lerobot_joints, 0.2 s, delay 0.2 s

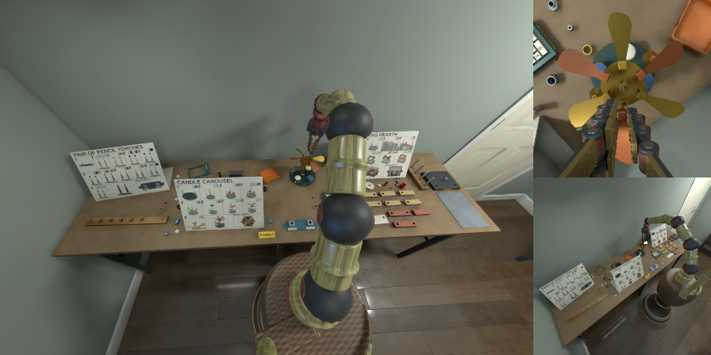R joints 30 35 20 64 0 62 -157, 660 -355 228, 0 1 -100, 79 61 0, 11. Torso joints 273. Base. Camera 50 159 938, 57 -22 -79, -36 -93 0
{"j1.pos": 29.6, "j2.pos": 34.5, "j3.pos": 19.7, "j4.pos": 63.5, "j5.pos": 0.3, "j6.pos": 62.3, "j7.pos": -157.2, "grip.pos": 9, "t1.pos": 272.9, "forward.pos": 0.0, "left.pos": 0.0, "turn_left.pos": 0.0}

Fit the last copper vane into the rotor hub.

{"j1.pos": 29.4, "j2.pos": 34.5, "j3.pos": 19.8, "j4.pos": 63.6, "j5.pos": 0.3, "j6.pos": 62.1, "j7.pos": -157.0, "grip.pos": 6, "t1.pos": 272.9, "forward.pos": 0.0, "left.pos": -0.1, "turn_left.pos": 0.0}
